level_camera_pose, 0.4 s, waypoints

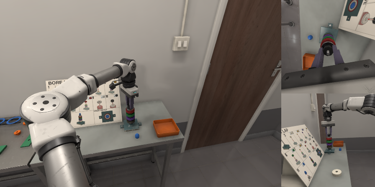R -61 391 553, 0 100 0, -58 0 82, 27. Base. Camera 552, 0 50 87, 100 0 0
R485598388500600500442500582027 B500500500

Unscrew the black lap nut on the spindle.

R485598388500600499442501582042
